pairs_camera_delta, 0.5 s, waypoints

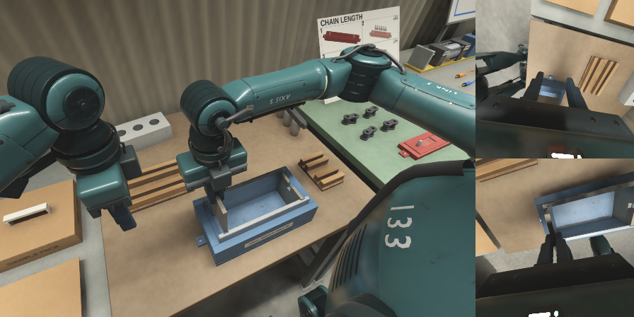R -44 74 486, -2 69 73, 90 -31 31, 8. L -181 81 390, -3 69 72, -44 -66 61, 44. Base. Camera 572, 2 -69 -72

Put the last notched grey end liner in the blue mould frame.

R: position x=+0 y=+6 z=+6 rotation rx=-0.1 ry=-0.3 rz=+0.2 grip=-8 | L: position x=+0 y=+0 z=+0 | base forward=+0 left=+0 turn_left=+0.0
